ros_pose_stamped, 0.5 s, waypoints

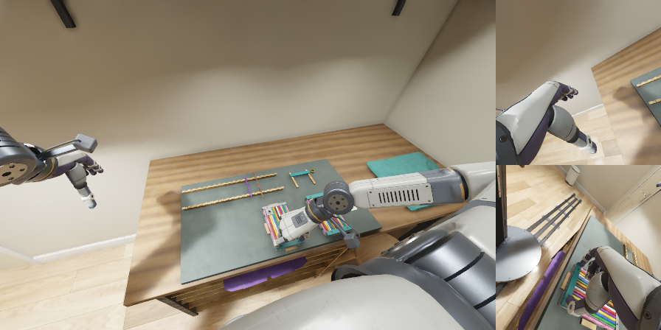R 270 -250 850, 1 -1 -100, 18 98 -1, 43, tips 14 6 119, 15 86 119, 6 43 74, -10 40 66, -22 39 60. L 543 202 1069, 0 0 -100, -100 0 0, 96, tips 15 12 123, 21 -106 124, 4 -106 125, -13 -107 122, -28 -104 102. Base. Camera 120 -33 1431, 64 -30 -71, -42 -91 0
right_pose: {position: {x: 0.2702, y: -0.2502, z: 0.8495}, orientation: {x: 0.092, y: 0.996, z: -0.003, w: 0.004}}
right_gripper: {position: 0.0432}
right_thumb: {thumb_x: 0.0144, thumb_y: 0.0064, thumb_z: 0.1187}
right_index: {index_x: 0.0152, index_y: 0.0860, index_z: 0.1192}
right_middle: {middle_x: 0.0064, middle_y: 0.0432, middle_z: 0.0738}
right_ring: {ring_x: -0.0098, ring_y: 0.0402, ring_z: 0.0664}
right_little: {little_x: -0.0215, little_y: 0.0389, little_z: 0.0601}
left_pose: {position: {x: 0.5434, y: 0.2018, z: 1.0693}, orientation: {x: 0.708, y: -0.707, z: 0.001, w: 0.000}}
left_gripper: {position: 0.0960}
left_thumb: {thumb_x: 0.0151, thumb_y: 0.0120, thumb_z: 0.1231}
left_index: {index_x: 0.0211, index_y: -0.1056, index_z: 0.1242}
left_middle: {middle_x: 0.0040, middle_y: -0.1062, middle_z: 0.1253}
left_ring: {ring_x: -0.0125, ring_y: -0.1069, ring_z: 0.1215}
left_little: {little_x: -0.0281, little_y: -0.1044, little_z: 0.1022}
base: {forward: 0.0000, left: 0.0000, turn_left: 0.000}

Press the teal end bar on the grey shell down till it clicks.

right_pose: {position: {x: 0.2742, y: -0.2560, z: 0.8623}, orientation: {x: 0.093, y: 0.996, z: -0.001, w: -0.001}}
right_gripper: {position: 0.0563}
right_thumb: {thumb_x: 0.0152, thumb_y: -0.0046, thumb_z: 0.1240}
right_index: {index_x: 0.0156, index_y: 0.1037, index_z: 0.1240}
right_middle: {middle_x: 0.0063, middle_y: 0.0436, middle_z: 0.0737}
right_ring: {ring_x: -0.0107, ring_y: 0.0402, ring_z: 0.0660}
right_little: {little_x: -0.0211, little_y: 0.0382, little_z: 0.0596}
left_pose: {position: {x: 0.5456, y: 0.2006, z: 1.0689}, orientation: {x: 0.708, y: -0.707, z: 0.000, w: 0.000}}
